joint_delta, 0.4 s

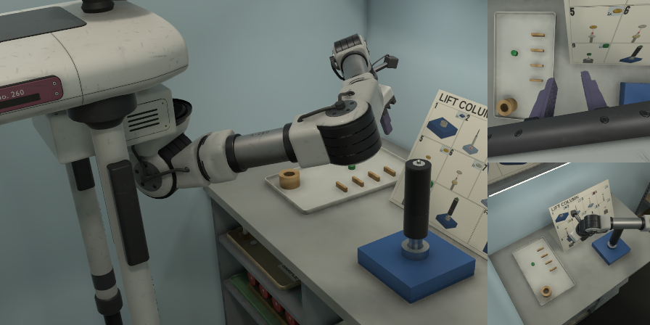R joints 55 104 -82 111 -93 74 47, 787 43 227, 43 10 -90, 22 -97 0, 37. Torso joints 612. Base. Camera -106 -1036 819, 40 81 -43, 87 -48 -8

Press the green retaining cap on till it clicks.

R371465432431446461505500 B500500500
